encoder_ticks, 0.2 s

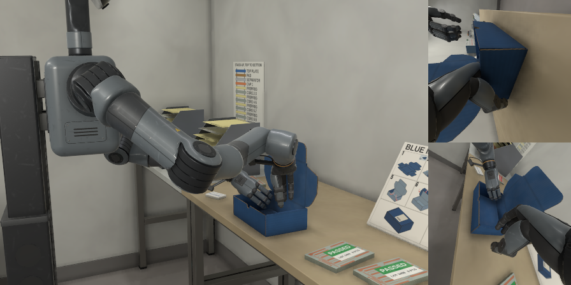R joints 34 48 -43 102 68 -54 -22, 590 -110 932, 9 2 -100, 43 90 5, 31, tips 17 23 123, 26 71 125, 6 70 124, -15 71 121. L joints 15 28 -26 86 53 -33 -88, 654 172 831, 74 8 -67, -11 99 0, 25, tips 16 -26 124, 25 -67 125, 6 -68 125, -14 -68 121. Torso joints 738. Base. Camera -1 -1288 1344, 31 93 -18, 95 -31 -2
2438,2591,1556,3205,2817,1436,1802,31,17,23,123,26,71,125,6,70,124,-15,71,121,2217,2362,1752,3030,2652,1669,1050,25,16,-26,124,25,-67,125,6,-68,125,-14,-68,121,738,0,0,2048

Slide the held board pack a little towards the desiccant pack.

2434,2609,1566,3203,2861,1427,1750,40,17,16,123,26,77,124,6,77,124,-15,77,121,2218,2374,1762,3071,2638,1607,1109,32,16,-20,124,26,-73,125,6,-73,125,-15,-74,121,738,0,0,2048
